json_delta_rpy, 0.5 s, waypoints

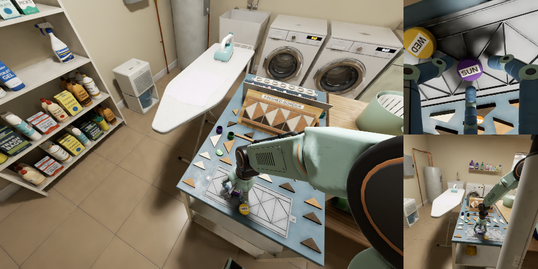R 310 280 30, 0 0 -100, 58 81 -1, 54, tips 0 -36 146, 30 18 146, -30 17 146. Base. Camera 38 256 665, 51 38 -77, 60 -80 0

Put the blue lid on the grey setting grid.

{"arm": {"position": {"x": 5.5, "y": -1.1, "z": 18.2}, "rotation": {"roll": 0.0, "pitch": 0.0, "yaw": -0.8}, "grip": 0.35, "thumb": {"thumb_x": 0.0, "thumb_y": 4.5, "thumb_z": -0.8}, "index": {"index_x": -4.4, "index_y": -2.7, "index_z": -1.2}, "middle": {"middle_x": 3.9, "middle_y": -2.1, "middle_z": -1.3}}, "base": {"forward": 0.0, "left": 0.2, "turn_left": 0.0}}
